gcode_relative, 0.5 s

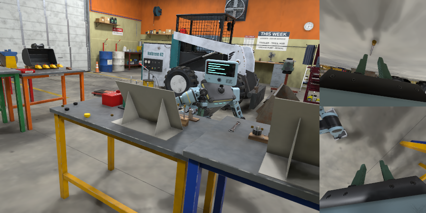R 377 -357 696, 0 -1 -100, 99 -14 1, 40. L 174 433 61, -20 68 -70, -96 -28 0, 30. Base. Camera 1778 -1604 1269, -83 49 -27, 49 87 6

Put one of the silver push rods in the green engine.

T2 G91 G1 X5.1 Y-1.0 Z-33.8 A0.1 B0.0 C1.1 S30.0
